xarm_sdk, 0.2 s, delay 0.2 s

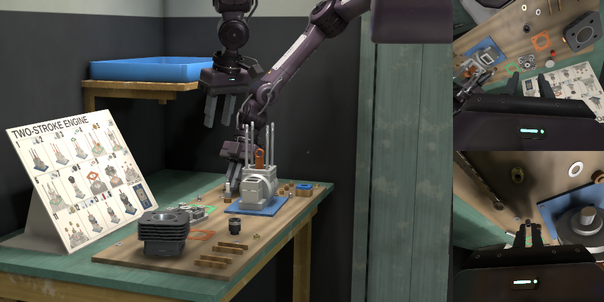R 542 -158 50, 14 48 -87, -96 29 0, 11. L 462 156 274, 22 -13 -97, 49 87 0, 40. Base. Camera -90 1592 475, 34 -92 -17, -94 -35 0
right.set_servo_cartesian([541.7, -158.2, 50.3, 179.8, 30.0, -106.8])
right.set_gripper_position(86)
left.set_servo_cartesian([461.7, 156.5, 273.7, -179.9, 15.1, 150.4])
left.set_gripper_position(308)
base.move(0.0, 0.0, 0.0)

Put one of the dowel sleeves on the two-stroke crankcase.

right.set_servo_cartesian([517.7, -175.0, 142.1, 179.9, 30.1, -94.6])
right.set_gripper_position(66)
left.set_servo_cartesian([461.6, 156.5, 273.8, -179.9, 15.1, 150.4])
base.move(-0.1, 0.2, 0.0)
